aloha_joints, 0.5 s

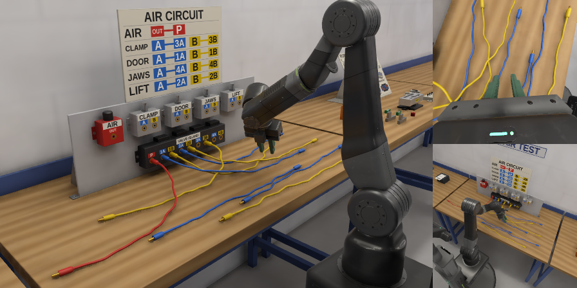R joints -10 22 105 -38 51 99, 507 -78 83, 22 -44 -87, -90 -43 0, 26. Torso joints 353. Base. Camera -362 846 555, 73 -59 -34, -64 -77 -1
[-0.181, 0.380, 1.832, -0.657, 0.894, 1.721, 0.23, 0.353, 0.000, 0.000, 0.000]

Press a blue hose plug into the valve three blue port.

[-0.009, 0.401, 1.896, -0.681, 0.907, 1.910, 0.23, 0.353, 0.000, 0.000, 0.000]
